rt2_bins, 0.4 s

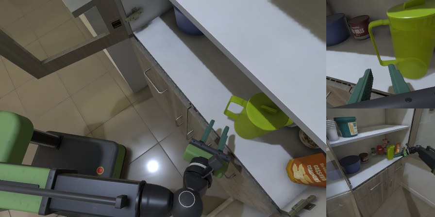R 810 265 899, 27 84 -47, 95 -31 0, 34. Camera 730 113 1492, -16 30 -94, 98 17 -11

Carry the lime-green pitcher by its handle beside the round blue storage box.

0 143 172 128 128 128 130 175
